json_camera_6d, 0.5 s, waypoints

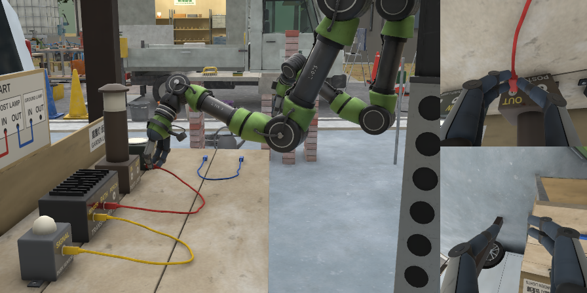R 214 -125 1955, -24 87 43, 1 44 -90, 46, tips 0 -32 146, 12 31 147, -12 31 147. L -199 51 1492, -21 91 37, -46 24 -85, 8, tips 0 13 144, 12 -12 146, -12 -12 146. Base. Camera 1290, -1 -97 -23
{"right": {"position": [0.214, -0.125, 1.955], "rotation": [0.970, 0.214, 0.113, 0.007, 0.443, -0.897], "gripper": 0.046, "thumb": [0.000, -0.032, 0.146], "index": [0.012, 0.031, 0.147], "middle": [-0.012, 0.031, 0.147]}, "left": {"position": [-0.199, 0.051, 1.492], "rotation": [0.862, 0.351, -0.366, -0.461, 0.240, -0.855], "gripper": 0.008, "thumb": [0.000, 0.013, 0.144], "index": [0.012, -0.012, 0.146], "middle": [-0.012, -0.012, 0.146]}, "base": [0.000, 0.000, 0.000]}

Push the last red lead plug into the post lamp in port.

{"right": {"position": [0.214, -0.125, 1.955], "rotation": [0.970, 0.214, 0.113, 0.007, 0.443, -0.896], "gripper": 0.047, "thumb": [0.000, -0.032, 0.146], "index": [0.012, 0.032, 0.147], "middle": [-0.012, 0.032, 0.147]}, "left": {"position": [-0.201, 0.078, 1.451], "rotation": [0.982, 0.183, -0.049, -0.116, 0.372, -0.921], "gripper": 0.000, "thumb": [0.000, -0.007, 0.135], "index": [0.012, 0.004, 0.139], "middle": [-0.012, 0.007, 0.138]}, "base": [0.000, 0.000, 0.000]}
